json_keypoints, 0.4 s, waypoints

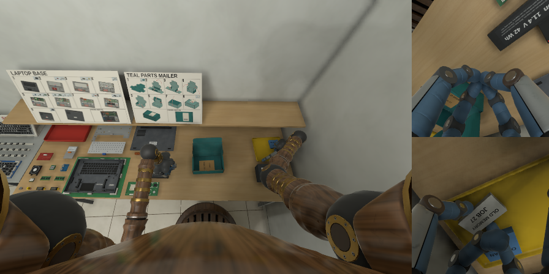R 576 -549 23, 6 1 -100, 92 40 6, 39, tips 0 -29 178, 140 0 163, 0 29 181, 26 0 114. L 416 230 149, 4 -14 -99, -4 99 -14, 0, tips 0 11 178, 15 2 178, 1 -8 177, -14 2 178. Base. Head 0 60. Camera 101 -1 1109, 50 0 -87, 0 -100 0
{"right": {"points": [568.7, -550.4, 142.8, 548.9, -561.1, 21.3, 602.7, -537.6, 24.7], "thumb": [0.0, -29.3, 177.9], "index": [139.9, 0.0, 162.9], "middle": [0.0, 29.0, 181.0], "ring": [26.0, 0.0, 113.7]}, "left": {"points": [411.3, 246.8, 268.0, 415.4, 240.0, 147.8, 416.3, 220.2, 150.6], "thumb": [0.0, 10.9, 177.7], "index": [14.6, 2.4, 178.1], "middle": [0.7, -7.9, 177.2], "ring": [-14.5, 1.7, 177.8]}, "base": [0.0, 0.0, 0.000], "head": [0.001, 1.050]}

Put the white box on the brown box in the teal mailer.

{"right": {"points": [569.0, -550.1, 142.5, 557.3, -557.4, 21.5, 595.0, -540.9, 23.9], "thumb": [0.0, -22.2, 179.1], "index": [142.9, 0.0, 160.2], "middle": [0.0, 26.7, 181.1], "ring": [26.2, 0.0, 113.5]}, "left": {"points": [411.4, 246.6, 267.9, 415.5, 239.7, 147.8, 416.4, 219.9, 150.6], "thumb": [0.0, 9.1, 176.8], "index": [10.8, 2.5, 176.1], "middle": [0.8, -6.2, 176.4], "ring": [-11.9, 1.5, 176.3]}, "head": [-0.001, 1.049]}
